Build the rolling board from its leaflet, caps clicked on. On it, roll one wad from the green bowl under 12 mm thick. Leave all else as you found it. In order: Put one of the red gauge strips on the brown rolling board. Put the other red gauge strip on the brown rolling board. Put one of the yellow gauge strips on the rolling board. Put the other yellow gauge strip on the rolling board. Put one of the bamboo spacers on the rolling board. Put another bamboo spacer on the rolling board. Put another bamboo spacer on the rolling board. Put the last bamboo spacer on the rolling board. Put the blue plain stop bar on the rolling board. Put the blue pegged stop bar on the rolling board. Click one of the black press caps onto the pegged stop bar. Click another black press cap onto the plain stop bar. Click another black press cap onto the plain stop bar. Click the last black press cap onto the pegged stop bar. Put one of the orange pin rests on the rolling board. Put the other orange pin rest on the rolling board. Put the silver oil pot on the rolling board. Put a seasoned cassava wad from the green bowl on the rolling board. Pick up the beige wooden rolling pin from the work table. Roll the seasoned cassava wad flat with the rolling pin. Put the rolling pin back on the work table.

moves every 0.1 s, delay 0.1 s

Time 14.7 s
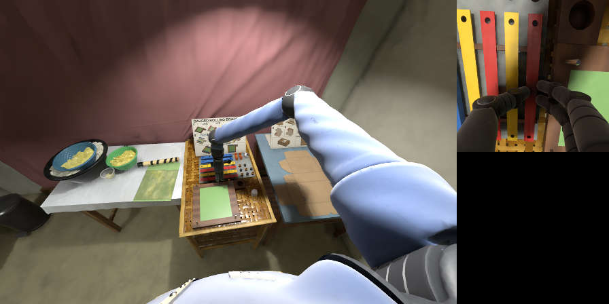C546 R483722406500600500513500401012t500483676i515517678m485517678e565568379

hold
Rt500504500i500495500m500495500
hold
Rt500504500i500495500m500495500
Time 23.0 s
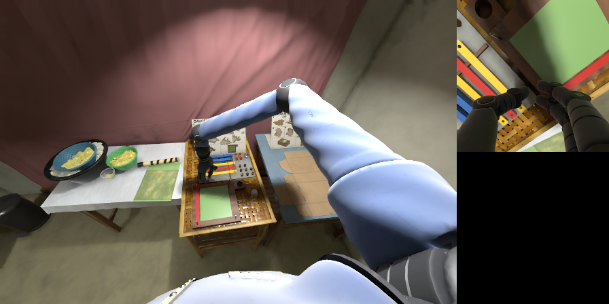C546 R467704395500600500447500415012t500482676i515517678m485516678e558559381

R512497527500482500500
R512499527501482500500
R512499527501482500500
R511498527500481500500e496492500
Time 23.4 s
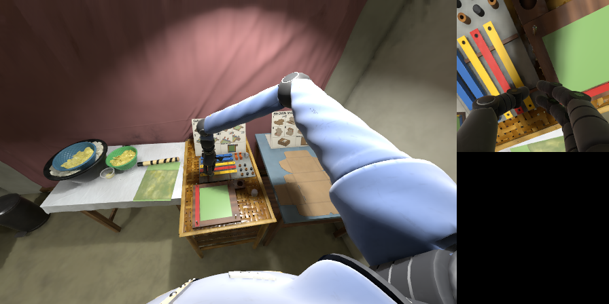C546 R472704407500600500473500404012t500482676i515517678m485516678e558556381

R511498528500481500500e495493500
R511500528501482501500e495494501
R512507525501483501500e495501501
R511511525501484500500e496514500
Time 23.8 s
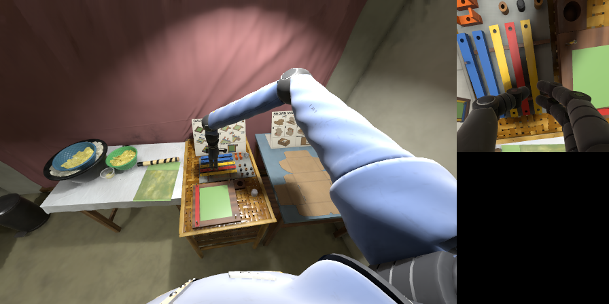C546 R478705419500600499500499400012t500482676i515517678m485516678e557553381

R507520514501489500500e499530500
R503521506501495500500
R500513501
hold
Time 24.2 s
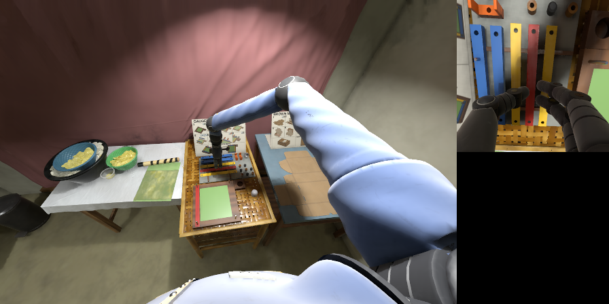C546 R480714425500600499514499401012t500482676i515517678m485516678e556562380

hold
hold
hold
hold
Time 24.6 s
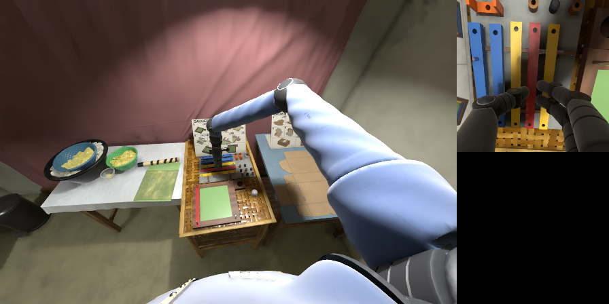C546 R480714425500600500514500401012t500482676i515517678m485516678e556562381

R500505499
R499511498
R499515498
R499514499
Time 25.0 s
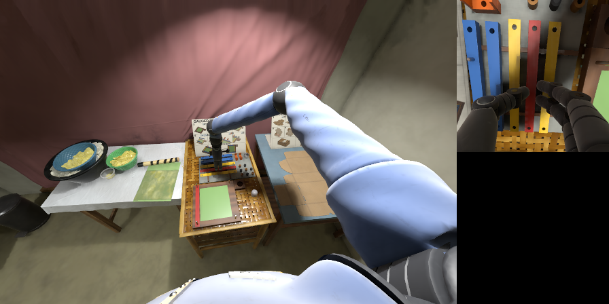C546 R480719425500600500514500401012t500482676i515517678m485516678e555565380

R500512499
R500508499500500500500
hold
hold
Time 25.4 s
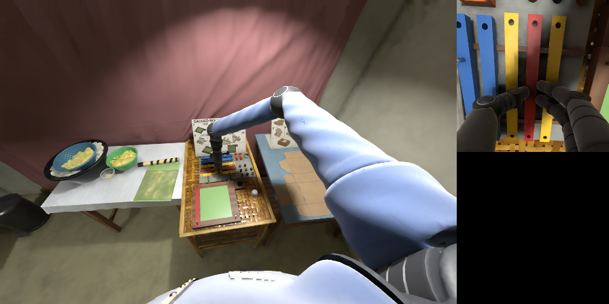C546 R481723425500600500514500401012t500482676i515517678m485516678e554568380

Rt500504500i500496500m500496500
R499499499i500495500m500495500
Rt500505500i500495500
Rt500505500i500495500m500495500
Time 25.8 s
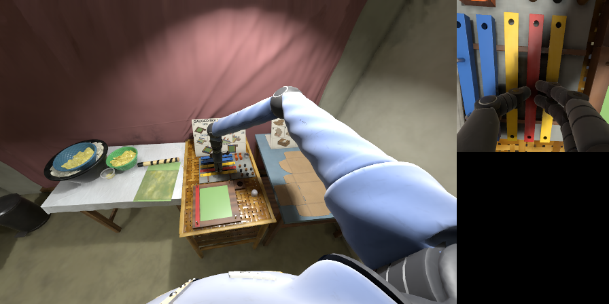C546 R480723425500600500514500401004t500486676i515513678m485512678e554568380

Ri500495500m500495500
Rt500501500i500499500m500499500
Rt500503498i500497498m500498498
Rt500504498i500497498m500497498
R499499499
R499493499
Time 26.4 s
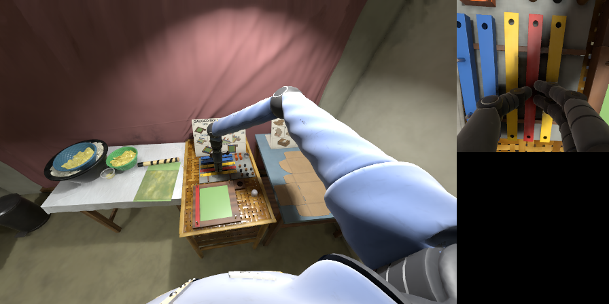C546 R480723425500600500514500401002t500487677i515512678m485512678e554568380

R499485499
R500471499
R501462497500501499500
R504463489500507499500
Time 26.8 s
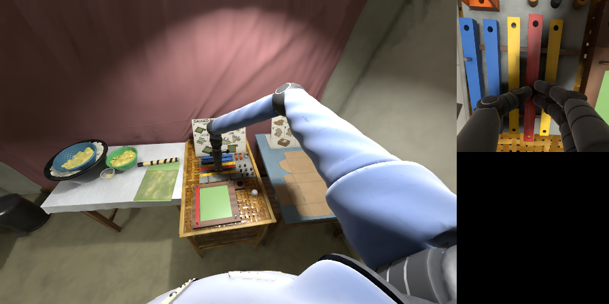C546 R481714425500600500513500401002t500487677i515511678m485511678e558561380

R505471481499513500500e518485500
R508483477499516500500
R509493475499517500500
R510499474499519500500
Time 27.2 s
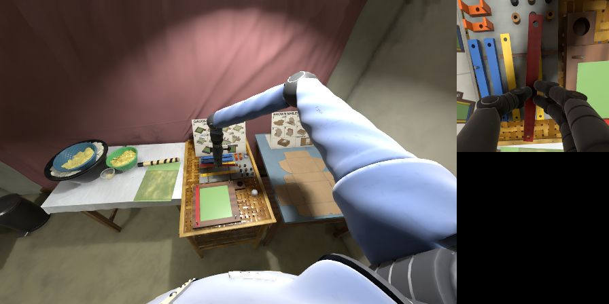C546 R483704418500600500494500400002t500487677i515511678m485511678e567557380

R509499474500519500500
R508499474500518500500
R510499473499518499500
R509499473499518500500e517508497
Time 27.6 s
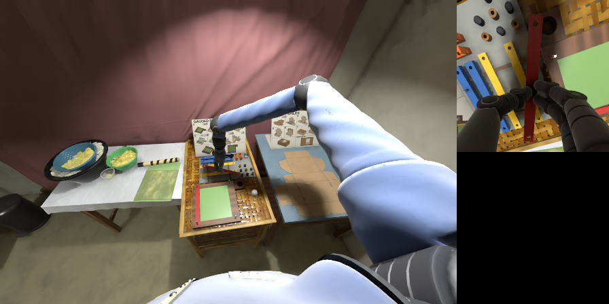C546 R488705407500600500467500406002t500487677i515511678m485511678e576560379

R509499474500519500500e516507497
R509499474500519500500e515507497
R509499474499518500500e517509496
R509499474499518500500e516509496
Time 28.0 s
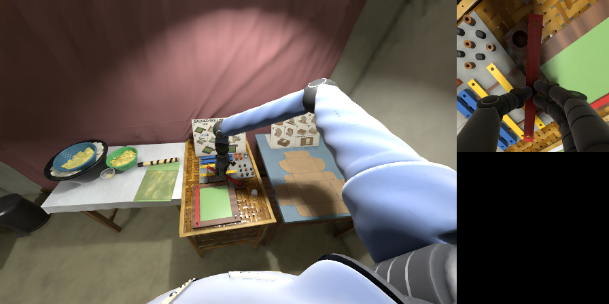C546 R492704396500600500442500419002t500487677i515511678m485511678e584562377

R509499474500518500500
R510500474500518500500
R510499474499518500500
R509499474499518500500
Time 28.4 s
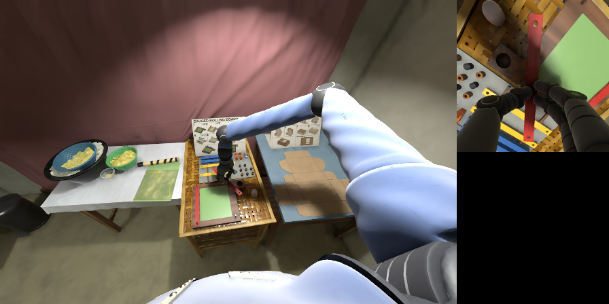C546 R495704386499600500424500435002t500487677i515511678m485511678e589564376

R508499474500518499500
R509499474500519499500
R509499474500519500500e514506495
R509499474500518500500
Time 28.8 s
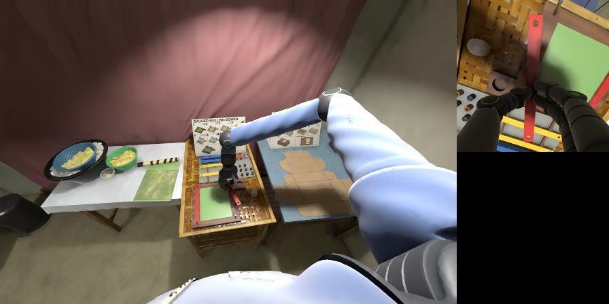C546 R500704374500600500408500462002t500487677i515511678m485511678e597569373

R509500475499517500500
R507506480499514500500
R505511486499509500500
R502508492500505500500
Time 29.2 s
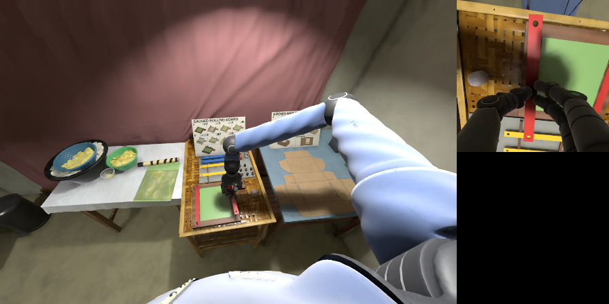C546 R503706365499600500401499484002t500487677i515511678m485511678e601573372

R500502497
hold
hold
hold
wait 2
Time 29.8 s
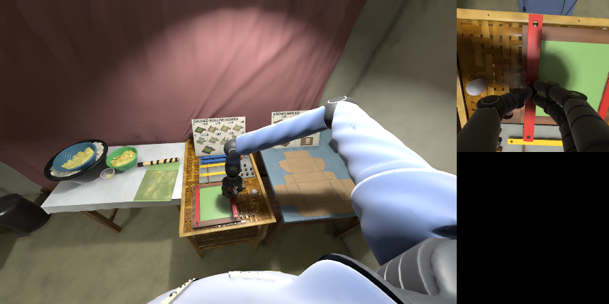C546 R504708364499600500401499487002t500487677i515511678m485511678e601574371

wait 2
R499502499500499499500
R499505499
R499507499
R499507499
